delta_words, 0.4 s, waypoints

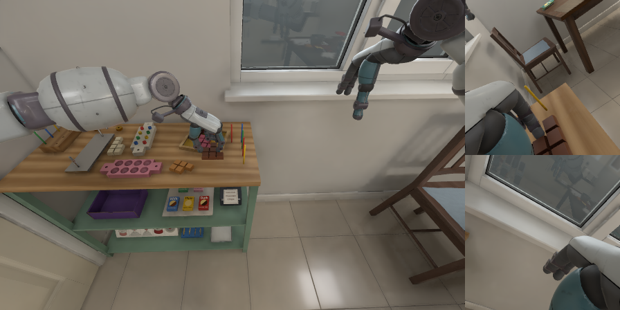R 335 239 465, 0 100 0, 17 0 99, 119, tips 21 -14 152, 30 130 154, 6 130 155. L -85 437 479, 0 100 1, -100 0 -3, 26, tips 22 -25 153, 22 -90 154, 9 -54 82. Base. Camera 520, 0 70 71, 100 0 0

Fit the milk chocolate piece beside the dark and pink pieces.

R down 1 away 1 tipaway 0 L left 65 up 4 away 81 cw 11 close 15t501489498i502512498m500499497
